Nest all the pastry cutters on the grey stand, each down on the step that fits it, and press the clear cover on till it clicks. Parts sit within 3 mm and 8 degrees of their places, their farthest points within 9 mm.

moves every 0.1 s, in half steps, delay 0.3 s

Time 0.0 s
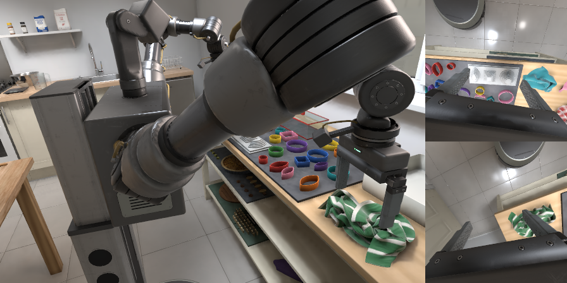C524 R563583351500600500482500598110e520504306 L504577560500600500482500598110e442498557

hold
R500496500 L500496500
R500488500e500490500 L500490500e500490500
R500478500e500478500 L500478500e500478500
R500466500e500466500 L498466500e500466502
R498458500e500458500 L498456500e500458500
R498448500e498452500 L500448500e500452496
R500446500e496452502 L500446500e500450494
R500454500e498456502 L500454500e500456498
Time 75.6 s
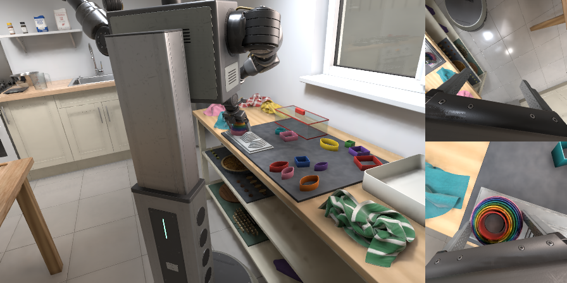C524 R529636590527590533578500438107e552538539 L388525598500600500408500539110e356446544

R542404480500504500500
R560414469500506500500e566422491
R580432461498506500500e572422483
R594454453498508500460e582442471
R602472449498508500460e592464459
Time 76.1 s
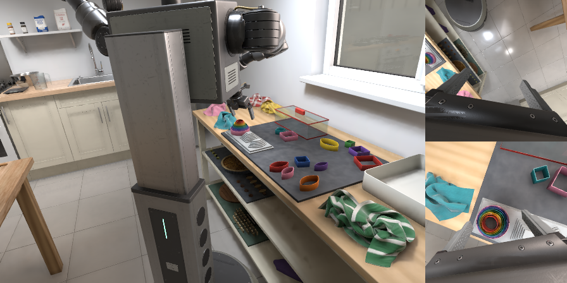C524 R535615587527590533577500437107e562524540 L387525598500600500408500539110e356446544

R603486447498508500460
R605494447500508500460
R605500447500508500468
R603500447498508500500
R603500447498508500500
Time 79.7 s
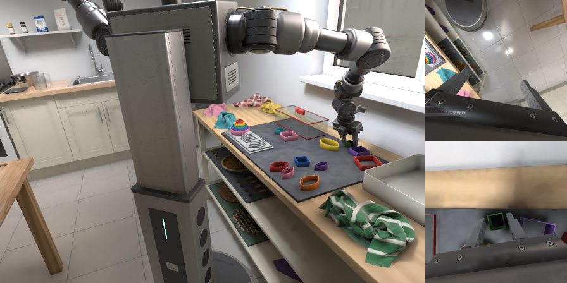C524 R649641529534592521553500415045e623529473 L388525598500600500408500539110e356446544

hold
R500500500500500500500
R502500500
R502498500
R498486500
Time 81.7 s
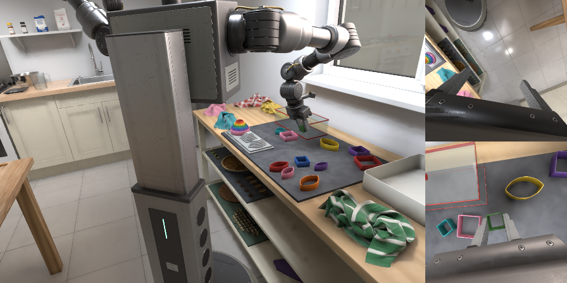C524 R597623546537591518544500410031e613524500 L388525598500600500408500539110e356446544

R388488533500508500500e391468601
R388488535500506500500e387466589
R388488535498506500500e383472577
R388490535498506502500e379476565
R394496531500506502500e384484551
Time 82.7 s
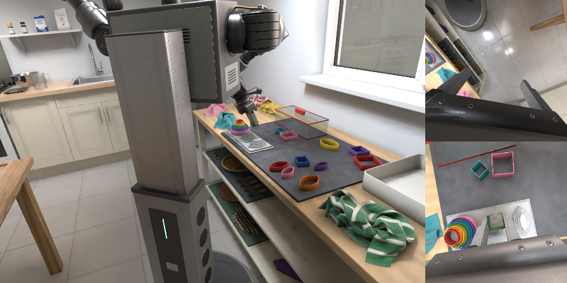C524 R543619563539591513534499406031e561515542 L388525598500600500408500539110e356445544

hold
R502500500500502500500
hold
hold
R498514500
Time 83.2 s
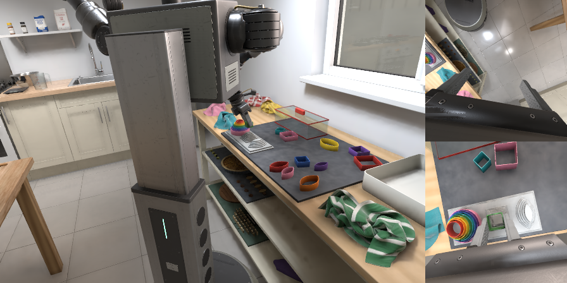C524 R538620564538591513534499406031e555517543 L388525598500600500408500539110e356445544

R498528500
R500536498
R500536500
R498532500
R500522500
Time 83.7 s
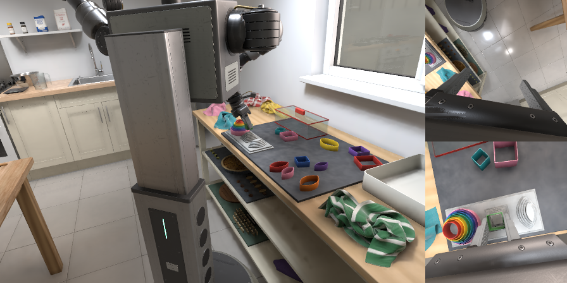C524 R538624564539591513533499406031e554520543 L388525598500600500408500539110e356445544

R500512500
hold
hold
hold
R500500500500500500510
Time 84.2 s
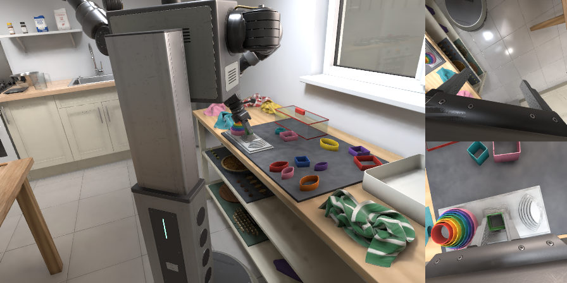C524 R538630564539591513533499406031e553525542 L388525598500600500408500539110e356445544

R500500500500500500505
hold
hold
R500490498
R500474498
R506452502500498502500
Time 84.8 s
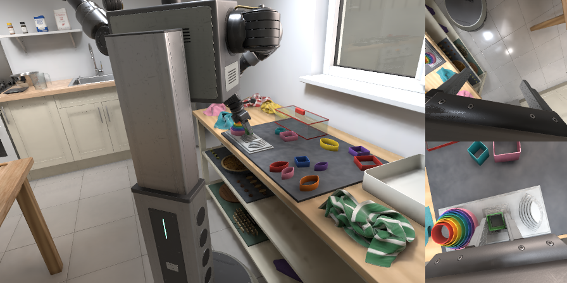C524 R538630564539591513533499406036e553525542 L388525598500600500408500539110e356445544

R518430508498494504500e534436500
R538426518496488506518e552424494
R562440527494480508500e576432481
R582464533492476510500
R594484539492476510500
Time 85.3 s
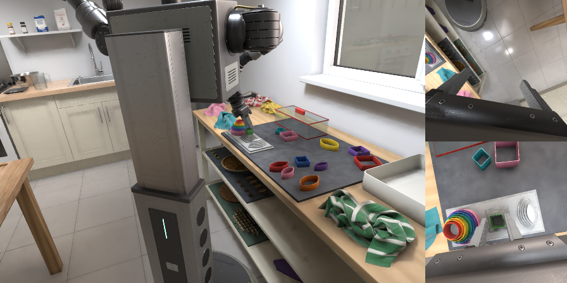C524 R539621565537592514535500406036e557518543 L388525598500600500408500539110e356445544

R580500533492474510500
R548504522494470512500e566506467
R536508518492470512500e558516467
R558516525492474512500e552522468 Le502500498
R580530535494476510500e548536468
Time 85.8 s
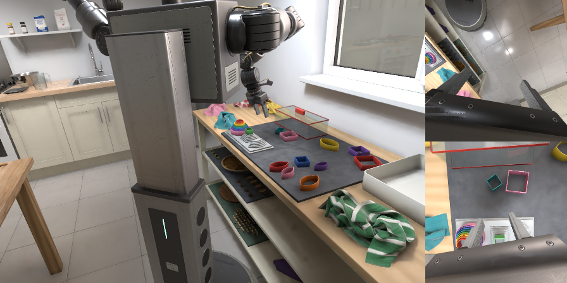C524 R558613573527595514553497415054e576507536 L388525598500600500408500539110e356446544

R588546535494476510500
R576562529494478510500
R556568523496480508500
R532566514498486504500
R512552508498492502500
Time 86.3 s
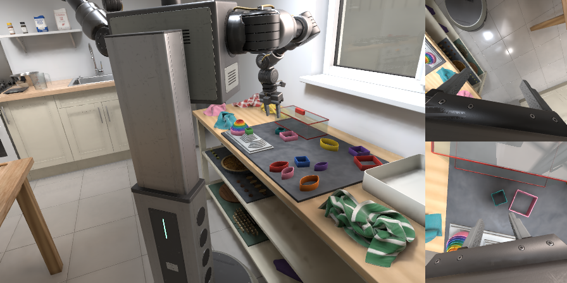C524 R574619580514598512571499430054e588514528 L388525598500600500408500539110e356446544

R502532502
R500514500
hold
R500500500
hold
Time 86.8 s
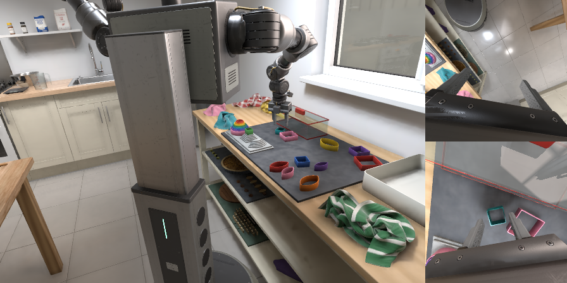C524 R582632584509599511578500438054e586525529 L388525598500600500408500539110e356446544

R500502500
R500518500500498500500
R498534500
R498540500502498500500
R500536500e490538496
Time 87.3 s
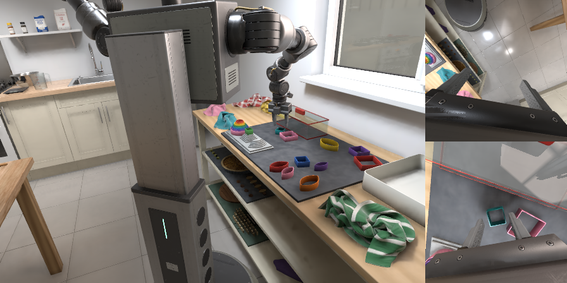C524 R582633584509599511578500438054e585526529 L388525598500600500408500539110e356446544

R502522500e494526496
R500508500500500500500e498512494
hold
R500498500500500500482
hold
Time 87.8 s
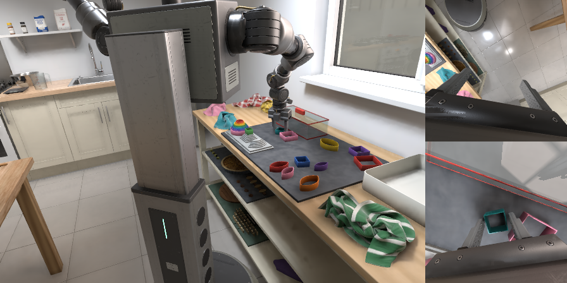C524 R582641584509599511579500439054e583533528 L388525598500600500408500539110e356445544

R500500500
hold
hold
hold
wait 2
R500498500
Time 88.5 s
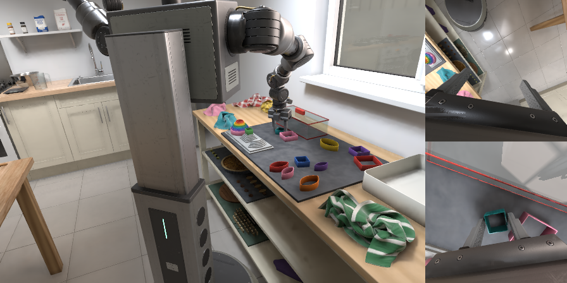C524 R582641584509599511579500439043e583533528 L388525598500600500408500539110e356445544

R500486498500500500494
R494470496500502500500
R472452486500510500500
R446444477500520500500
R422442467500526500500
R412448461498528500500
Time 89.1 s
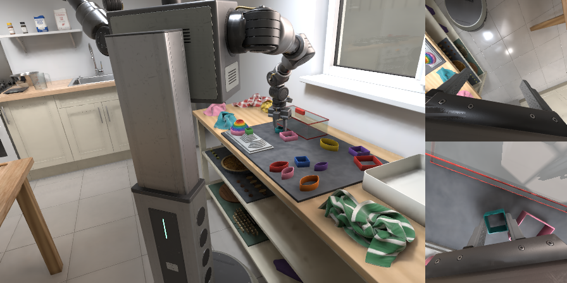C524 R581638583509599512579500438040e584531528 L388525598500600500408500539110e356445544

R422462465498530502500
R436476473498532502500
R434480471500532500500e478492516
R420476465500530500500
R412474461500528500500
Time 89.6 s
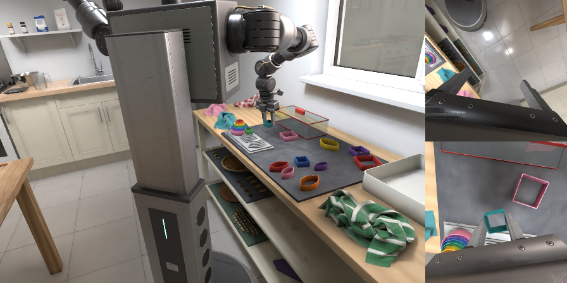C524 R564626576511599510564501423040e587524528 L388525598500600500408500539110e356445544

R410478461498528500500e456494526
R428492469498524500500e454492526
R454502478498518500500e464492520
R478506488
hold
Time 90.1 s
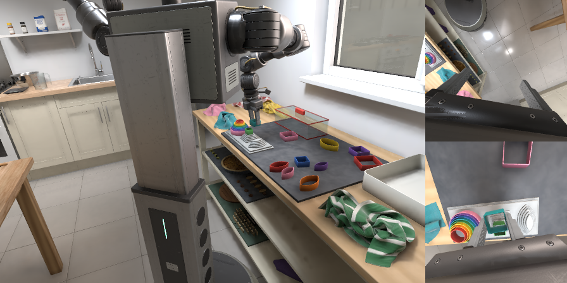C524 R544620567513599507541501409040e579523533 L388525598500600500408500539110e356445544

hold
hold
hold
R500516500502500498500
R502534498502500496500
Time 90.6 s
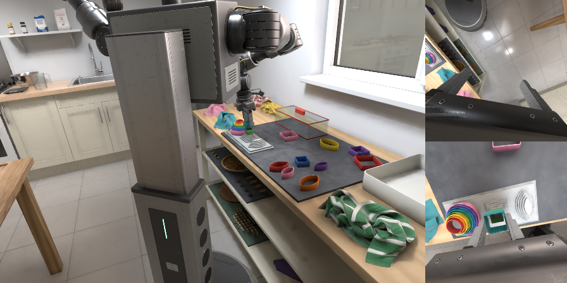C524 R538620564513599505534500406040e574522536 L388525598500600500408500539110e356445544

R502542498
R500540500
R500534500
R500526498
R500514500
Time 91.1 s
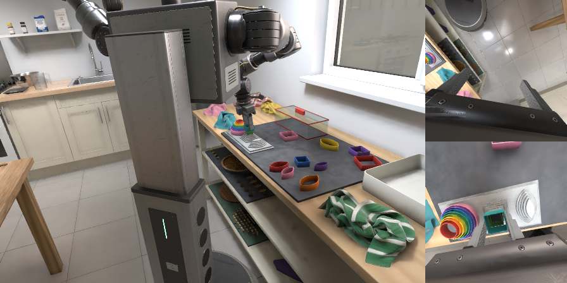C524 R538626564515599506534500406040e573526536 L388525598500600500408500539110e356445544

R500506500
hold
hold
R500498500500500500510
R500498500500500500505
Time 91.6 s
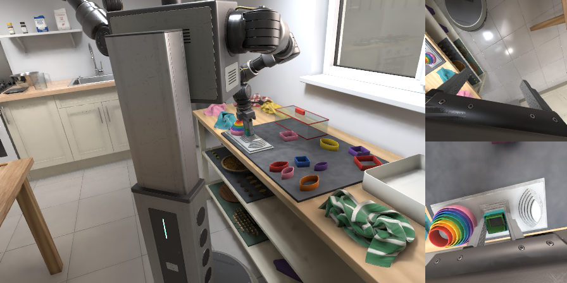C524 R538631564515599506534500406040e572530535 L388525598500600500408500539110e356445544

hold
hold
R500490500
R500472498
R506448490500502500500
R516426476500504502500e534434496
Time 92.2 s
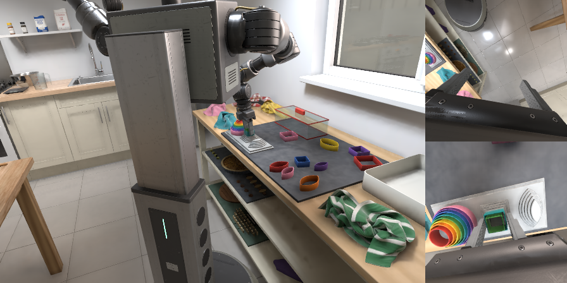C524 R538631564515599506534500406045e572530535 L388525598500600500408500539110e356445544

R534424454500508504518e552418486
R549438430498512504500
R559462411496514506500
R565482405498514506500
R567496403498514508500
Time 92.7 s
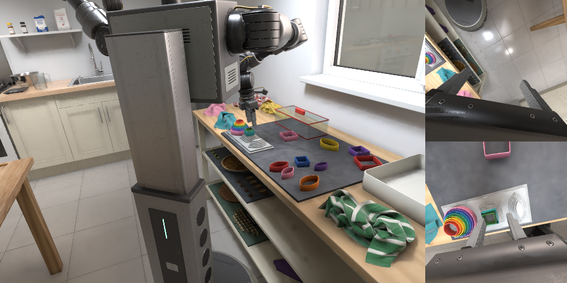C524 R542616558514599506530501405045e578518534 L387525598500600500408500539110e356445544

R567504401498516508500
R567510401498516506500
R565512401498516506500e575506407
R565512403498514506500
R565514405498514506500
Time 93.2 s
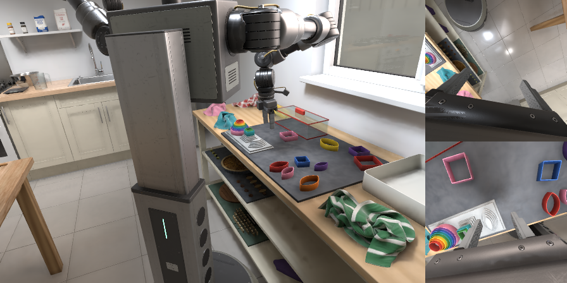C524 R559613534508600503518502402063e601514517 L388525598500600500408500539110e356445544

R565524405498514506500
R563536407498516506500
R555550417498514506500
R545564434498510504500
R532566454498506504500e509530440
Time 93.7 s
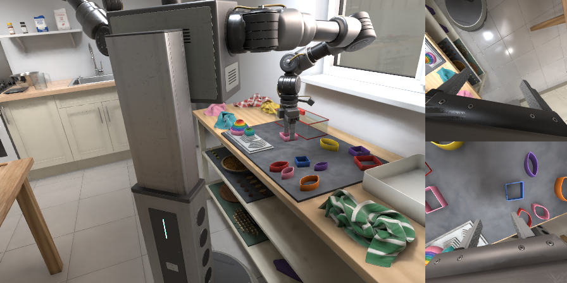C524 R575618509503600501505501400063e619517490 L388525598500600500408500539110e356445544

R516554476500504502500
R506534492
R500516498
hold
R500500500
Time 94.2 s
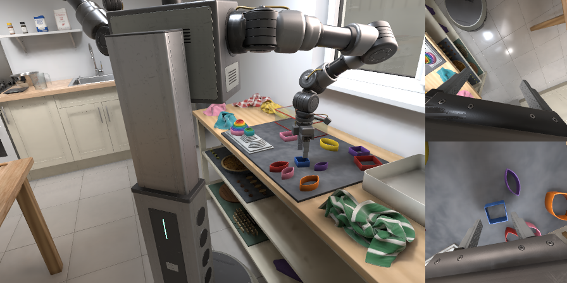C524 R584632497500600500498500400063e625524469 L388525598500600500408500539110e356445544

hold
R500502500
R500518500
R500534500500498500500
R500540498
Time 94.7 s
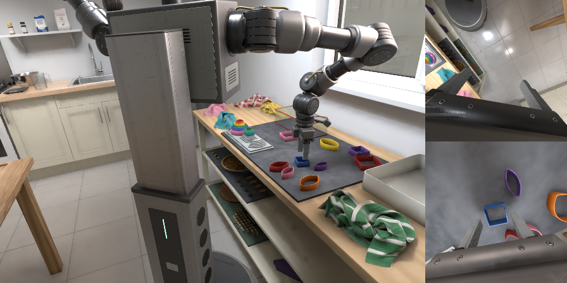C524 R584633497500600500498500400063e625526469 L388525598500600500408500539110e356445544

R500534500
R500522500
hold
hold
R500498500500500500482
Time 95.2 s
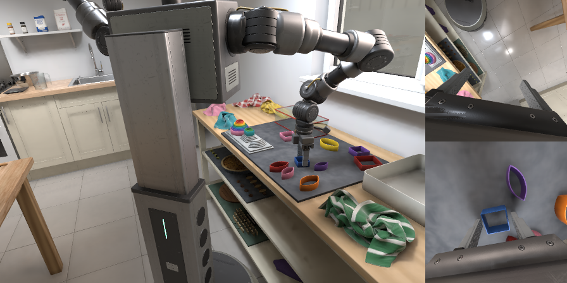C524 R584641497500600500499500400063e624530470 L388525598500600500408500539110e356445544

hold
R500500500
hold
R500500500
R498488504500500500494
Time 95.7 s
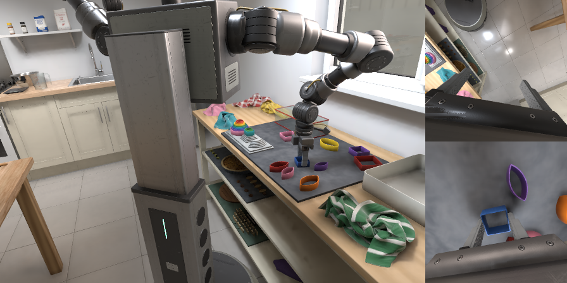C524 R584641497500600500499500400050e624531470 L388525598500600500408500539110e356445544

R494476510
R478464532500496500500
R461460556500490500500e487480572
R447460577500488500500
R439464589498486500500
R437468593498486500500
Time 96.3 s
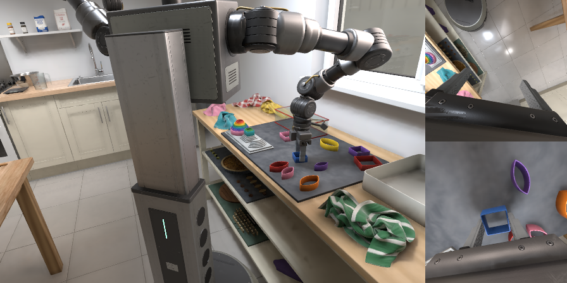C524 R581636501500600500500500400049e623529472 L388525597500600500408500539110e356445544

R435472593500486500500
R435474593502486500500
R435474595500484500500e435482599
R435474595500484500500
R435474597500486500500
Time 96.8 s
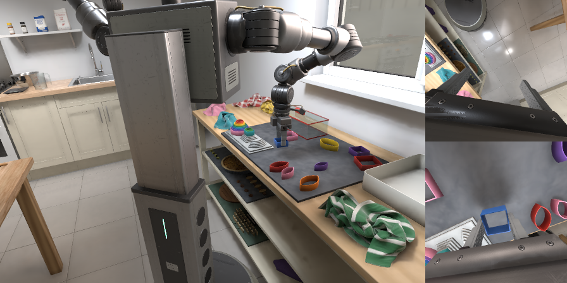C524 R565628523500600500512500401049e614526498 L388525598500600500408500539110e356445544

R435476595502486500500
R435478595502486500500
R439484589500486500500
R443488583500488500500
R457496562502490500500e442490541
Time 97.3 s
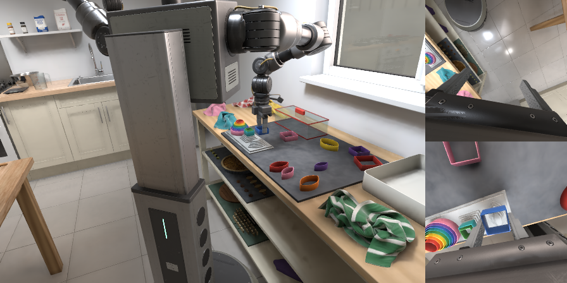C524 R549621547500600500525500403049e597522520 L388525598500600500408500539110e356445544

R472504540502494500500e456496528
R488506518e482502510
hold
hold
R502500500
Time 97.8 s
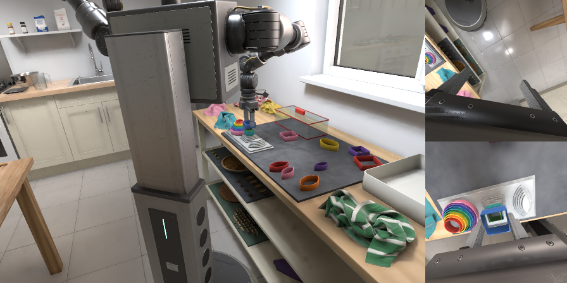C524 R538620564500600500533500406049e581520532 L387525598500600500408500539110e356445544

hold
R500510502500498498500
R500528500
R500542500500498496500
R500546500
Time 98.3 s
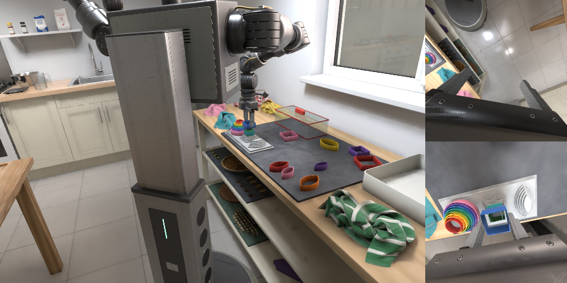C524 R538621564500600500533500406049e580520533 L388525598500600500408500539110e356445544

R500542500
R500534500
R500522500
R500510500
hold
